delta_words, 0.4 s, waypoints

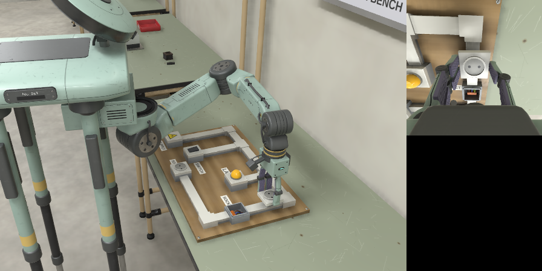R 204 803 992, 1 100 1, 37 0 -93, 57. Base. Camera 876, 0 52 86, 100 0 0

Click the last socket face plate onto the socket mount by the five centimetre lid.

R left 92 down 1 near 31 cw 1 tipleft 1 close 10 B500500500
